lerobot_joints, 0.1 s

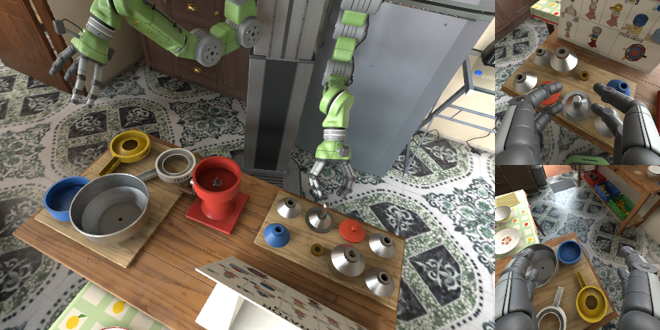R joints 44 -18 90 65 37 -112 126, 463 -568 360, 51 -49 -71, -70 -72 0, 126, tips 18 -74 147, 18 74 147, -18 74 147, -18 -74 147. L joints -12 -33 63 83 12 -83 130, 566 144 152, 69 6 -72, 8 -100 0, 46, tips 18 31 147, 18 -31 147, -18 -31 147, -18 30 147. Torso joints 732. Base. Camera 1051 -93 807, -65 -1 -76, -8 100 5
{"right_j1.pos": 44.3, "right_j2.pos": -18.3, "right_j3.pos": 90.1, "right_j4.pos": 64.9, "right_j5.pos": 36.8, "right_j6.pos": -111.9, "right_j7.pos": 126.5, "right_grip.pos": 100, "right_thumb_x.pos": 18.4, "right_thumb_y.pos": -73.9, "right_thumb_z.pos": 146.7, "right_index_x.pos": 18.4, "right_index_y.pos": 73.7, "right_index_z.pos": 146.7, "right_middle_x.pos": -18.4, "right_middle_y.pos": 73.8, "right_middle_z.pos": 146.7, "right_ring_x.pos": -18.4, "right_ring_y.pos": -73.7, "right_ring_z.pos": 146.7, "left_j1.pos": -12.1, "left_j2.pos": -33.3, "left_j3.pos": 62.9, "left_j4.pos": 82.9, "left_j5.pos": 11.8, "left_j6.pos": -83.5, "left_j7.pos": 130.1, "left_grip.pos": 36, "left_thumb_x.pos": 18.4, "left_thumb_y.pos": 31.0, "left_thumb_z.pos": 146.6, "left_index_x.pos": 18.4, "left_index_y.pos": -30.5, "left_index_z.pos": 146.6, "left_middle_x.pos": -18.4, "left_middle_y.pos": -30.5, "left_middle_z.pos": 146.6, "left_ring_x.pos": -18.4, "left_ring_y.pos": 30.5, "left_ring_z.pos": 146.6, "t1.pos": 732.3, "forward.pos": 0.0, "left.pos": 0.0, "turn_left.pos": 0.0}

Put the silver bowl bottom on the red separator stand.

{"right_j1.pos": 44.3, "right_j2.pos": -18.2, "right_j3.pos": 90.1, "right_j4.pos": 64.9, "right_j5.pos": 36.8, "right_j6.pos": -111.9, "right_j7.pos": 126.5, "right_grip.pos": 100, "right_thumb_x.pos": 18.4, "right_thumb_y.pos": -73.8, "right_thumb_z.pos": 146.7, "right_index_x.pos": 18.4, "right_index_y.pos": 73.6, "right_index_z.pos": 146.7, "right_middle_x.pos": -18.4, "right_middle_y.pos": 73.6, "right_middle_z.pos": 146.7, "right_ring_x.pos": -18.4, "right_ring_y.pos": -73.6, "right_ring_z.pos": 146.7, "left_j1.pos": -12.0, "left_j2.pos": -32.7, "left_j3.pos": 62.3, "left_j4.pos": 82.4, "left_j5.pos": 11.5, "left_j6.pos": -82.6, "left_j7.pos": 129.8, "left_grip.pos": 36, "left_thumb_x.pos": 18.4, "left_thumb_y.pos": 30.8, "left_thumb_z.pos": 146.5, "left_index_x.pos": 18.4, "left_index_y.pos": -31.3, "left_index_z.pos": 147.0, "left_middle_x.pos": -18.4, "left_middle_y.pos": -31.3, "left_middle_z.pos": 147.0, "left_ring_x.pos": -18.4, "left_ring_y.pos": 31.2, "left_ring_z.pos": 147.0, "t1.pos": 732.2, "forward.pos": -0.1, "left.pos": -0.1, "turn_left.pos": 0.0}
